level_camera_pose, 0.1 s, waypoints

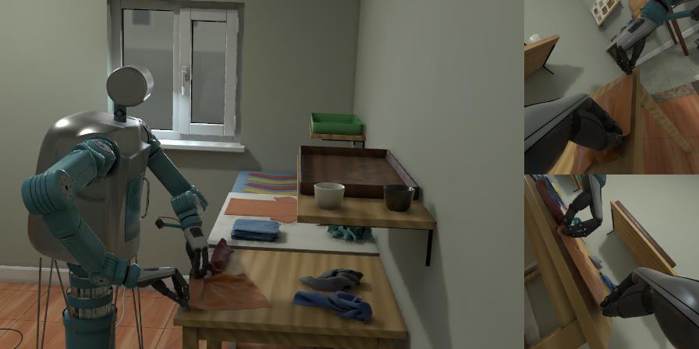R -185 682 1590, 62 79 -3, 74 -56 36, 0, tips 14 45 125, 24 47 125, 5 48 126. L -164 682 1795, 7 99 -12, -52 14 84, 0, tips 14 -38 125, 21 -48 125, 5 -50 125. Base. Camera 710, 1 21 98, 100 -4 0
R454671648562579497574444536000t500500500i500500500m500500500 L459670699507599488448514584000t500500500i500500500m500500500 B500500500

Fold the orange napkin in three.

R454670648t502496499i498507500m499509500 L459670699508599488448514584000t504475489i498514494m500508496
